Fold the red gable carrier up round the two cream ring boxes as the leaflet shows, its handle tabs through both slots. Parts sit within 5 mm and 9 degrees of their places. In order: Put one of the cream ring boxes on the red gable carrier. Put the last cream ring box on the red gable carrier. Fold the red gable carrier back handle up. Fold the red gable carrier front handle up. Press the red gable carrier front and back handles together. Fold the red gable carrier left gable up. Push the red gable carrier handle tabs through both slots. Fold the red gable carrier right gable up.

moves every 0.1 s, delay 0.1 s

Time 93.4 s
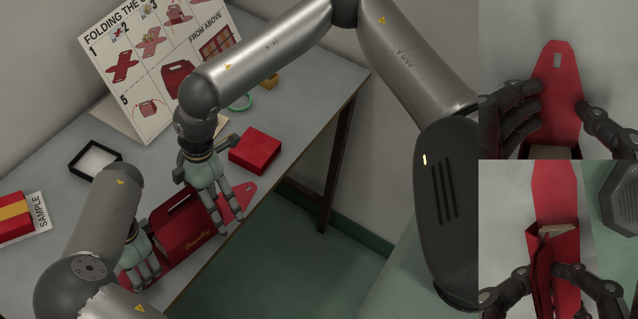C552 R484742416499600500568500427005t500476644i523593637m500499640r477593637e546639441 L448766387499600500431499572034t500527645i523475647m500475646r477475646e456656321

Rt500495500i500502498m500509502r500502498
Rt500490500i500506495m500523505r500506495
Rt500487500i500508494m500531506r500507494
R500501499t500489500i500507494m500530504r500507494
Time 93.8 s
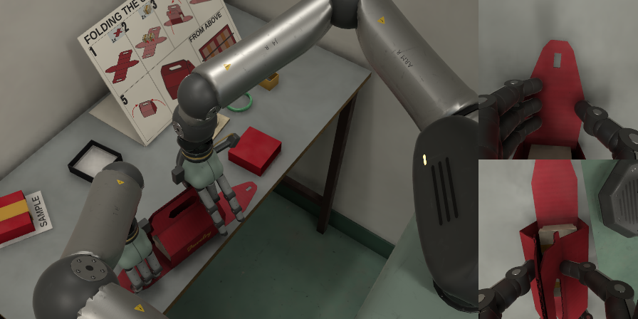C552 R483743416500600500568500427035t500467645i523597634m500520645r477597633e546639441 L448766387499600500431499572034t500527645i523475647m500475646r477476646e456656321

Rt500491500i500505496m500523502
Rt500502500m500496500
Rt500507500i500499501m500481498r500499501 Li500498501
Rt500508500m500479497r500497503
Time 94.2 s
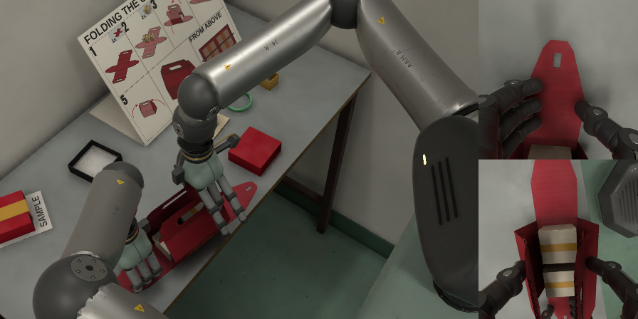C552 R483743416500600500569500427049t500463645i523602630m500529646r477601630e546639441 L448766387499600500431499572034t500527645i523475647m500475646r477476646e456656321

Rt500508499m500489498r500496503
R500501500t500508499i500498501m500497500r500496503
Rt500507499i500498501m500498500
Rt500506499i500497502m500497500
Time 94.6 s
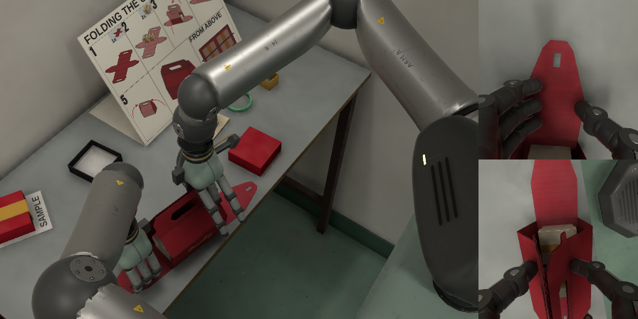C552 R483743416500600500569500427032t500470644i523598632m500519645r477597634e546640441 L448766387499600501431499572034t500526645i523474646m500475646r477476646e456656321

Rm500496500r500499501
Ri500498502m500495500
Rt500504500 Li500499502
Rt500505499m500495499
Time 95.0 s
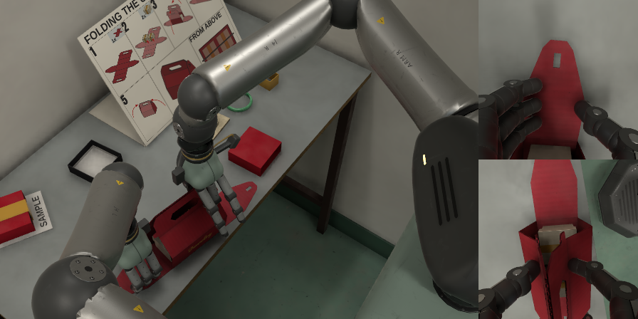C552 R483743416500600500568500427027t500472644i523597634m500517646r477596635e546640441 L448766387499600501431499572034t500526645i523474646m500475646r477476646e456656321

Lm500500501
Rt500505499m500495499
hold
hold
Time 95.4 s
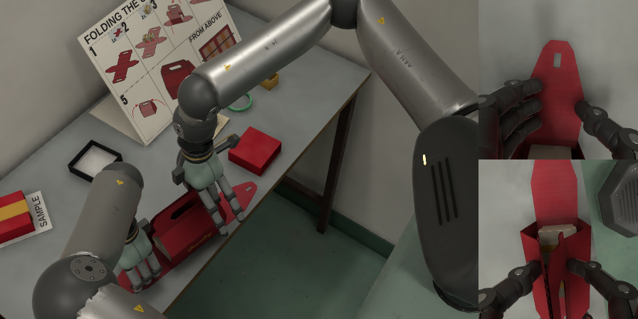C552 R483743416500600500568500427023t500475644i523596635m500516645r477596635e546640441 L448766387500600500431499572034t500527645i523475647m500475647r477476646e456656321

Rt500504500m500496499 Lt500501501
Rm500496499
hold
Rt500504499m500495499
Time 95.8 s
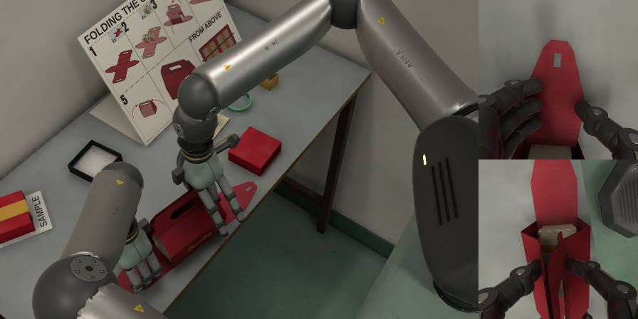C552 R484743416500600500568500427022t500476644i523596635m500515645r477596635e546640441 L448766387500600500431499572034t500527645i523475647m500475647r477476646e456656321

Rt500504499
Rm500495499
Rt500505499
Rm500495499
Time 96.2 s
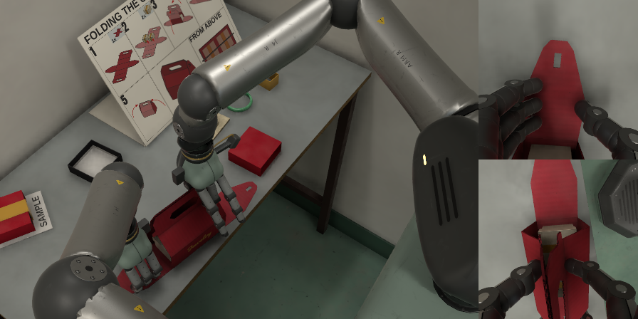C552 R484743416500600500568500427020t500476644i523596635m500514646r477596635e546640441 L448766387500600500431499572034t500527645i523475647m500475647r477476646e456656321

hold
hold
Lm500499500
hold
hold
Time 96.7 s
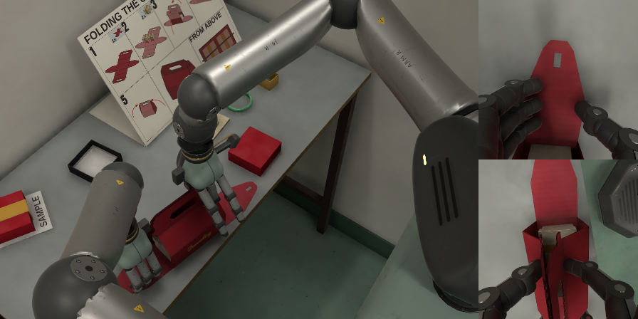C552 R484743416500600500568500427018t500478644i523596635m500513646r477596635e546640441 L448766387499600500431499572034t500527645i523475647m500475647r477476646e456656321

hold
hold
hold
Li500499501
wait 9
L502498497t500505500i500496501m500496500r500496500
L503484497501500498500t500509500i500491501m500491500r500493500
L502466500506500498500t500509500i500491500r500492500
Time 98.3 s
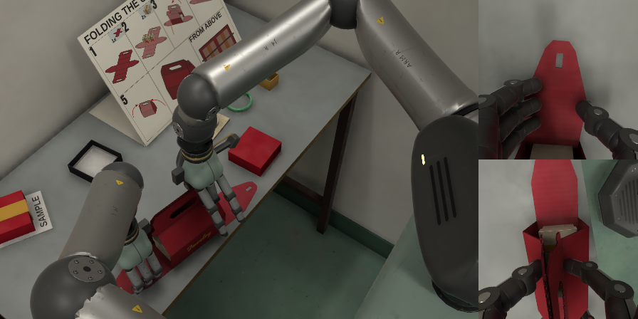C552 R483743416500600500568500427017t500478644i523596635m500513645r477596635e547640441 L449763386501600501431500572041t500530645i523471647m500471647r477472646e455654320

L504455500510500497500t500505500i500495500m500495500
L505454500512500497500t500502500i500499499m500499500
L506459502511500497500
Rt500504499m500496499 L511473509507500498500
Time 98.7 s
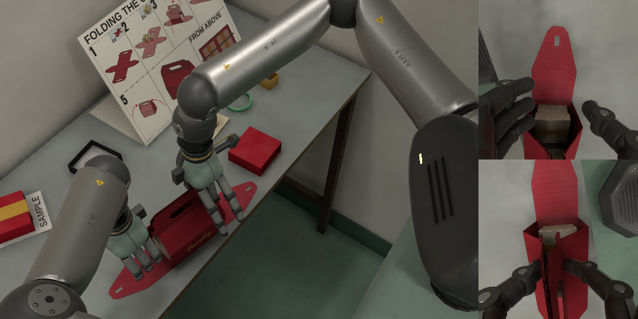C552 R483743416500600500569500427017t500478644i523596635m500512645r477596635e547639441 L451745388504598517430491571050t500535645i523467647m500467647r477467646e450645305

L517487516
L522497520e509498520
Rm500495499 L524500521
L523501520
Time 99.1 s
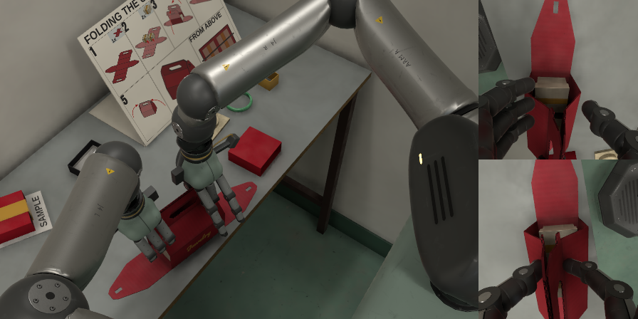C552 R483743416500600500569500427016t500479644i523596635m500512646r477596635e547639441 L459741396505598519430490571050t500535645i523467646m500467647r477467646e453644311

R501500499 L522501518
L514500511
L505500503
Rt500505499
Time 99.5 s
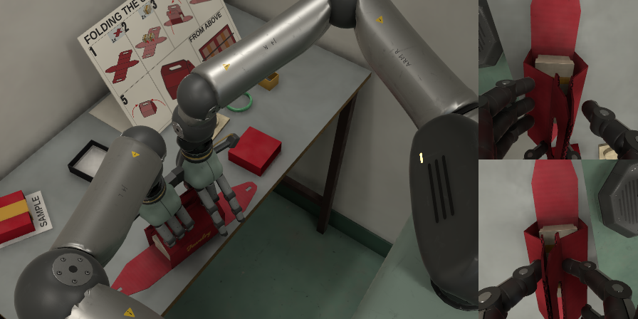C552 R483743416500600500569500427015t500479644i523596635m500511646r477596635e547639441 L465742401505598519430490571050t500535645i523467646m500467647r477467646e456644317

hold
Lt500498500i500502500m500502500r500501501
Lt500494500i500505500m500505500r500504501
L500500500501500500500t500491500i500508500m500508500r500508500
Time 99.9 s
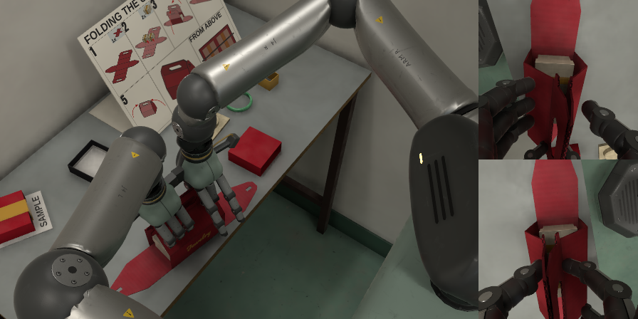C552 R483743416500600500568500427014t500480644i523596635m500511646r477596635e547639441 L465742401505598519430490571047t500533645i523469647m500469647r477468647e456645317

Rm500495498 Lt500489500i500510500m500510500r500510500
L500499499501500501500t500488500i500511500m500511500r500511500
L500499499t500488500i500512500m500512500r500512500
L500499500t500495499i500502500m500502500r500502500
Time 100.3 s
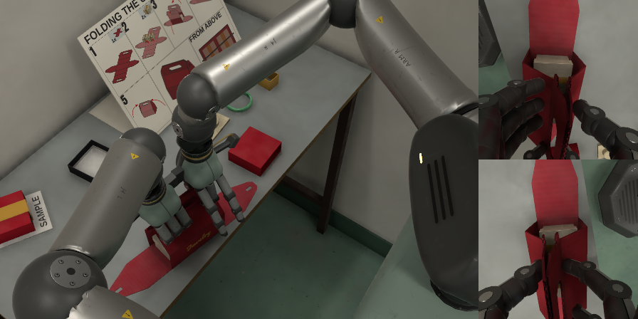C552 R483743416500600500568500427013t500480644i523596635m500511645r477596635e547639441 L465742401504598520430489571022t500521645i523481647m500481647r477480647e455645316

L500500500t500487495i500506498m500506498r500507498
Lt500497500i500501500m500503500r500503500
Rm500496499 L500500500501500501500t500496499i500503499m500503499r500503499
Rm500496499
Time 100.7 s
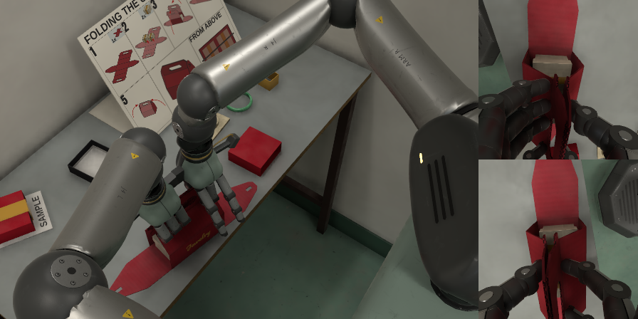C552 R483743416500600500568500427011t500481644i523596635m500510645r477596635e547639441 L464742402504598521430488571012t500515644i523483646m500485646r477485646e455645316

Rt500504499m500495499
Ri500499501r500499501 L500500499501499500500
Rt500505499i500498501m500495498r500498501 L500500500
Rt500504499r500499501 L500500499501500501500
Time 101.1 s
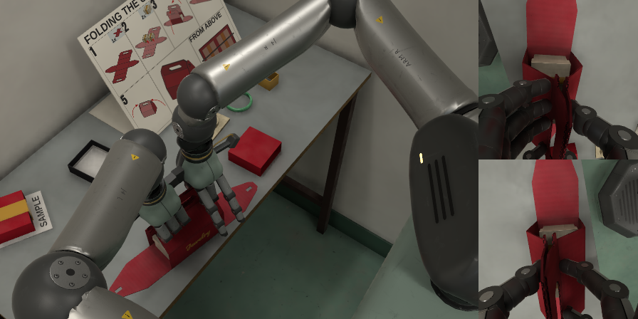C552 R483743416500600500568500427008t500482643i523595635m500508645r477595635e547639441 L464742402503598522430487570010t500514644i523483646m500486645r477485645e455645316

Rt500501500i500501500m500499500r500501500 L501500499
Rt500499500m500501500 L501500498i500501500
R500499499t500498500m500502500 L502500498
Rt500498500r500502498
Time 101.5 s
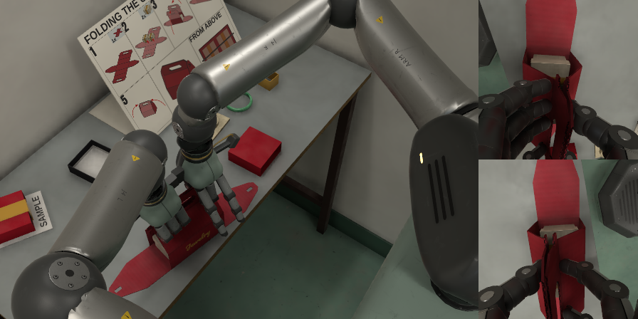C552 R483743416500600500568500427010t500482644i523596635m500509645r477595635e547639441 L464742402503598522430486570010t500514643i523484646m500486645r477485645e455645316

R500499500t500498500m500501500 L501500498498501498500
Rt500496500m500503500 L501500498497501497500t500498499i500502500
R500498500t500494500i500502498m500508500 L501500499497501497500t500496499i500503500m500501500r500501500
R501498499t500495501i500504496m500512501 L502500499497501496500t500495498i500504499m500502500r500502500
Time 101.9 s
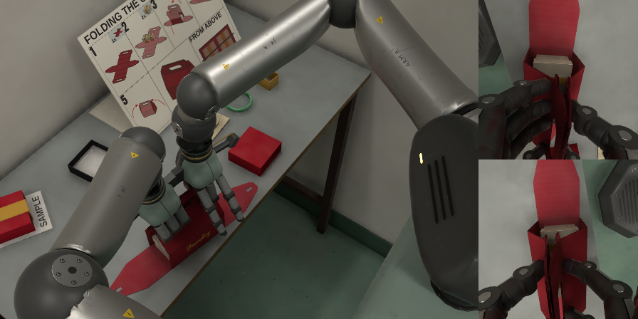C552 R483743416500600500569500427016t500478644i523596635m500512645r477594636e547639441 L465742402506598519430490571011t500515644i523483646m500486645r477485645e456645317

R501497498i500505495 L502500499496501496500t500494498
Rt500499501i500505496m500505501 L501500498496501497500t500493497i500505498m500504499r500503499
R501498498t500501501 L501500499497501497500r500503499
R502498498 L501500499497501497500t500493498i500504499m500505499r500504499
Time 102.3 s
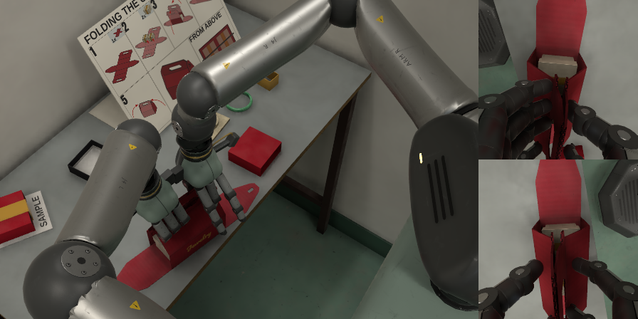C552 R483742416500600500568500427030t500475645i523602630m500522646r477594636e547639441 L465742401511598513431498572008t500512643i523485645m500486646r477486645e457645320

L501500499498500498500t500493498i500504499
Rm500499500 Lt500493497i500504499m500505498r500504498
Lt500492497i500505499m500506498r500505498
Lt500495498i500503499m500505498r500504499
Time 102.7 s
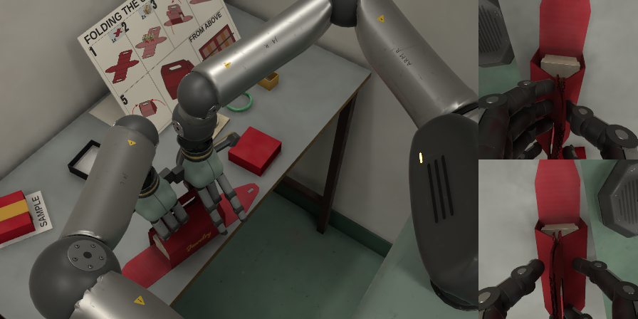C552 R483742416500600500569500427029t500476645i523602630m500522647r477594636e547639441 L465742401514598511431502572003t500510642i523488645m500488645r477488645e458646322

Lt500498500i500501500m500503499r500502500
Lt500500501i500500501m500501500r500500501
R501499499 Lt500502501i500499501m500500501r500499501
Lt500502501i500499501m500499501
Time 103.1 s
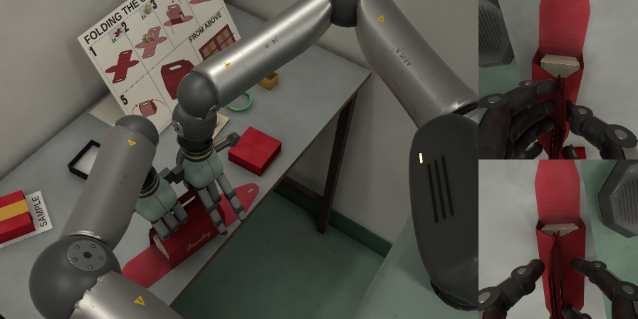C552 R483742416500600500569500427028t500476645i523602630m500522647r477594636e547639441 L465742401514598511431502572004t500510643i523488646m500489646r477488646e458646322

Lt500502501i500499500r500499500
R501499499 Lt500501501i500499500r500499500
Li500499500
Lt500501500
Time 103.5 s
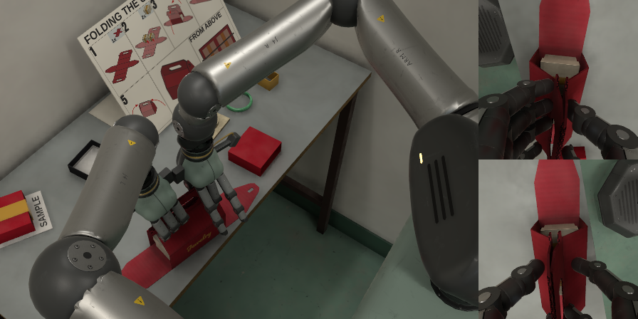C552 R484742416500600500569500427028t500476645i523602630m500522647r477594636e547639441 L465742401514598511431502572009t500514645i523486646m500487646r477487646e458646322

Rt500498500m500502500 Lm500501500
R501499499t500495500m500506500 L500500499499501499500t500499500m500501500
R502499498t500492500m500509500 L500500499498501498500t500499500m500500499
R502500498500501500500t500493500 L501501499497501498500t500499500i500499500m500499500r500499500
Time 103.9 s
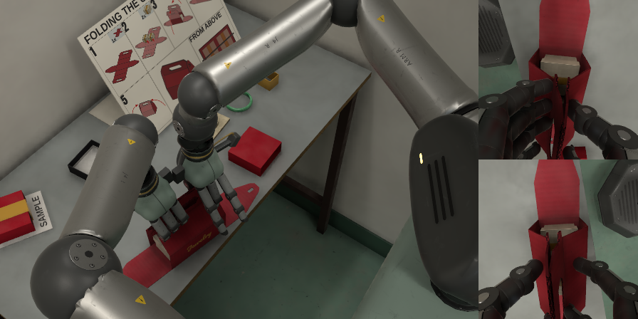C552 R484742416500600500568500427037t500472645i523602630m500527647r477594636e547639441 L465742401515598509432504573011t500516645i523485646m500486647r477487646e459646323

L501501499497501498500t500500499
R501500499500501500500 L501500499497502497500i500499500m500499500r500498500
L501500499498502497500t500503500i500497500m500497500r500496500
L501501500498501498500t500508500i500493500m500493500r500492500
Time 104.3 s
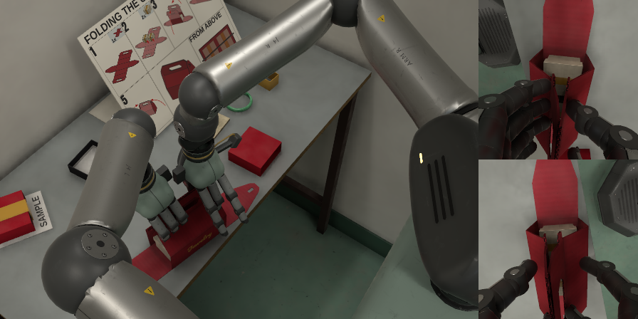C552 R484742415500600500567500426045t500468645i523602630m500531647r477594636e547639441 L465742401519598505434509574016t500517645i523483647m500484647r477484646e461646326

R501499498 L501501499497501498500t500512499i500489499m500489499r500490500
L501500499497501497500t500512499i500489499m500489499r500493500
L500500499498501498500t500509500i500492500m500494500
R501499499 L500500499499501499500t500506500i500498500m500500501
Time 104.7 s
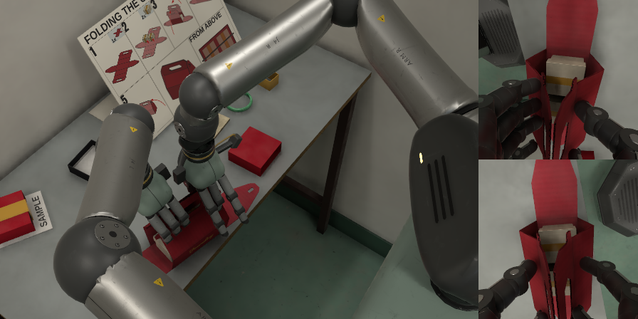C552 R484742415500600500567500426046t500468645i523602630m500531647r477594636e547639441 L465743402523597500435515575039t500529644i523471646m500473646r477475646e464647329

Li500503501
Lt500495500i500502500m500502500r500502500
Lt500493499m500501499
Rt500503500m500498500r500508493
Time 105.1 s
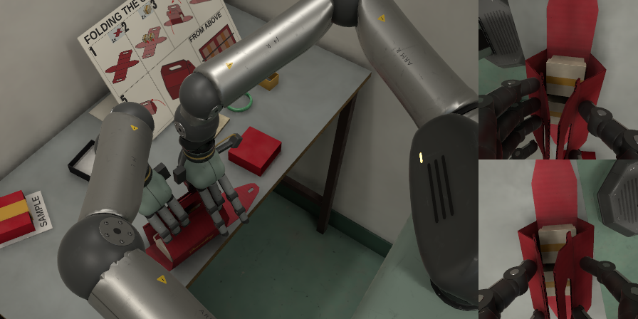C552 R484742415500600500567500426046t500468645i523602630m500531647r477594636e547639441 L465743402523597500436515575036t500528644i523472646m500474647r477476646e464647330

R500499499501501500500t500506500m500495500 Lt500495500i500502500m500502500r500502500
Lm500502500r500503500
R500499499501500501500t500506500m500495500e499497498 Lt500497500i500502500
Rt500505500m500495500 Lt500496500i500503500m500502500r500503500
